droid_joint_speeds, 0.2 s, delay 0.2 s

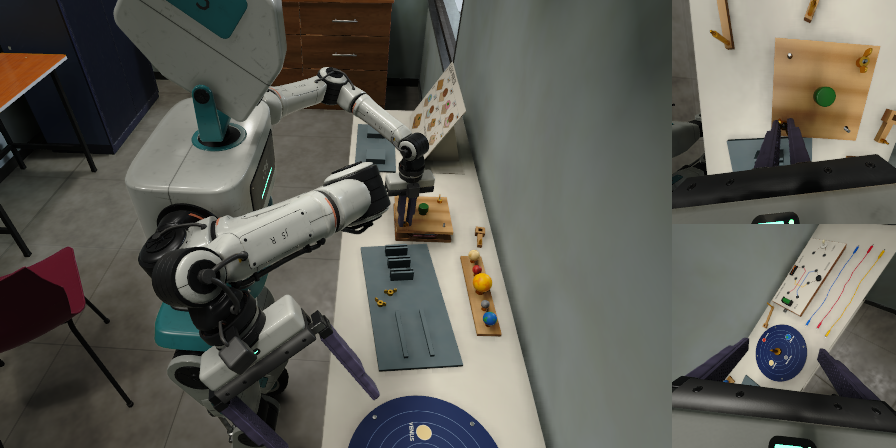R joints 109 -14 60 133 87 112 -50, 311 -465 403, 55 -15 -82, -78 -42 -45, 128. L joints 78 57 -96 95 -98 75 144, 465 318 59, 0 0 -100, 97 24 0, 14. Torso joints 393. Base. Camera 351 -745 986, -6 74 -67, 100 8 -1

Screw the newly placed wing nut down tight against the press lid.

[-0.01, -0.02, 0.00, 0.00, 0.01, 0.00, 0.02, 0.00, 0.06, -0.01, -0.16, -0.02, 0.02, -0.11, -2.01, 1.00, 0.001, 0.000, 0.000, 0.00]
